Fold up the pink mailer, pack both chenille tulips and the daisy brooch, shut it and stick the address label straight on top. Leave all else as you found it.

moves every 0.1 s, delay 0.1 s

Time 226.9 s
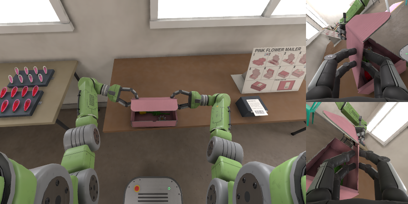C555 R526647356401507512504432573003t518490644i518509643m482508643r482491642e563623279 L477646355594533489470561427003t519511644i518493642m482493643r482510644e438616288 E500555

hold
hold
R496501498t500505498i500489495m500488495r500512495 L504500498t500492496i500508497m500507497r500482491
R496502497t500514493i500476486m500475486r500525486 Lt500482491i500522489m500521489r500469481
R497503497t500518490i500471481m500470480r500530481 Lt500474484i500532479m500531479r500460470
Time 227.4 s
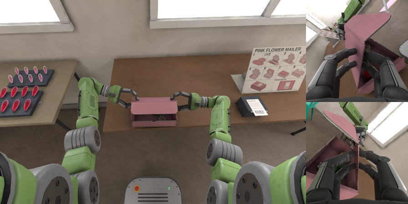C555 R526647355401506512504428569003t518490643i518509643m482508643r482491642e562623277 L477647355593534488468563429003t519512644i518493642m482493642r482511644e439616288 E500555

R497503497t500513494i500478488m500477487r500523488 Li500532478m500532479r500460469
R498503497t500504499i500492497m500492497r500508497
R498503497500499500500t500498500i500501500m500501500r500499500
R498504497t500498500i500502500m500501500r500498500
R500504497t500499500i500499500m500499500r500499500 L503500499500501500500
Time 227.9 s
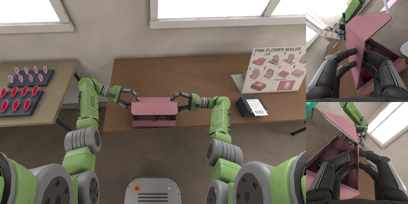C555 R526648355401506512504428569003t518491643i518510643m482509643r482492642e562624277 L478647355593534489469564430002t519511644i518494642m482493642r482509643e439617287 E500555

R513504496t500499501i500499500m500498500r500499501 L502500499
R527503496t500496501i500501500m500500499r500497501
R535501496497500500500t500488501i500509500m500510500r500487502
R533496495493501498500t500492501i500506501m500506500r500492502
R520486492485503495500t500490502i500511502m500511502r500489503
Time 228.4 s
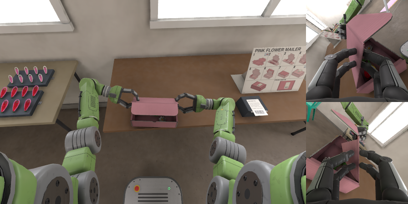C555 R535650353401506511504429570014t518484644i518514644m482514644r482487643e566622279 L478647355594533489469564430001t519510644i518493642m482493643r482509643e439617287 E500555

R505477489476504493500t500496501i500506502r500493502
R496472488471504493500t500491501i500511501m500511501r500489501
R495471488470504493500t500497501i500504501m500504501r500495501
R496472489471505492500t500493501i500508501m500508501r500491501
R496473490471505492500t500497500i500503500m500503500r500496500
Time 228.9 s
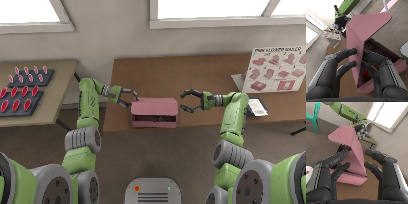C555 R539640349403522513503462593040t518472646i518527646m482527646r482473646e565616273 L478647355594533488469564430001t519510644i518493642m482493643r482509643e439617288 E500555

R489475490473503493500t500492500i500508500m500508500r500491500
R480479491477502495500t500488500i500512500m500512500r500488500e492488499
R464487494486499497500t500489500i500512500m500512500 Li500532479m500532478r500461468
R451495497494497499500
R444499498499496500500
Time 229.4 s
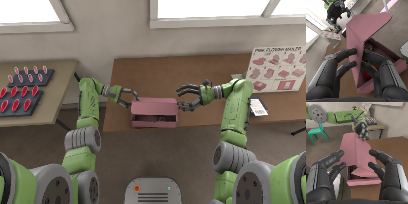C555 R530629344407537505507502600064t518460647i518539647m482539647r482460647e560608269 L478646355594533488469564430001t519510644i518493642m482493643r482509643e439616288 E500555

R443500498501496500500
R443501498501496501500
R445502498501496501500
R457507497503497501500
R472513496506499501500
